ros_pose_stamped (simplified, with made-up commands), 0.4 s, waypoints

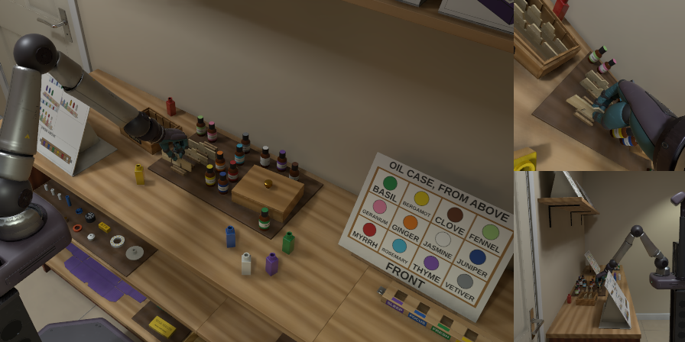R 588 -52 72, 6 -17 -98, 100 4 5, 0, tips 15 40 124, 24 54 125, 6 55 125, -10 40 64, -21 40 58. Base. Camera -330 -1042 1207, 60 43 -67, 59 -80 2
pose: {position: {x: 0.5884, y: -0.0522, z: 0.0725}, orientation: {x: 0.692, y: 0.716, z: -0.042, w: 0.081}}
gripper: {position: 0.0000}
thumb: {thumb_x: 0.0148, thumb_y: 0.0397, thumb_z: 0.1239}
index: {index_x: 0.0240, index_y: 0.0540, index_z: 0.1253}
middle: {middle_x: 0.0062, middle_y: 0.0549, middle_z: 0.1253}
ring: {ring_x: -0.0102, ring_y: 0.0401, ring_z: 0.0636}
little: {little_x: -0.0212, little_y: 0.0396, little_z: 0.0576}
base: {forward: 0.0000, left: 0.0000, turn_left: 0.000}

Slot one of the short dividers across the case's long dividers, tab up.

pose: {position: {x: 0.6140, y: 0.0067, z: 0.0994}, orientation: {x: 0.567, y: 0.819, z: -0.024, w: 0.088}}
gripper: {position: 0.0004}
thumb: {thumb_x: 0.0159, thumb_y: 0.0509, thumb_z: 0.1197}
index: {index_x: 0.0222, index_y: 0.0485, index_z: 0.1228}
middle: {middle_x: 0.0057, middle_y: 0.0501, middle_z: 0.1227}
ring: {ring_x: -0.0101, ring_y: 0.0400, ring_z: 0.0591}
little: {little_x: -0.0211, little_y: 0.0397, little_z: 0.0541}
base: {forward: 0.0000, left: 0.0001, turn_left: 0.000}
